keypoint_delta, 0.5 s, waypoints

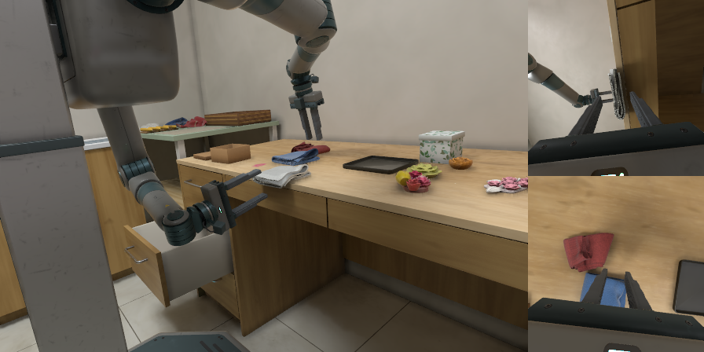R 179 147 1205, 19 97 15, 63 0 -78, 40. L -35 233 879, 77 -19 61, 15 98 12, 66. Base. Camera 962, -2 23 97, 100 9 0

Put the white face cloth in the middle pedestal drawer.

R500500500 L526505521500481500495495497 B500500500
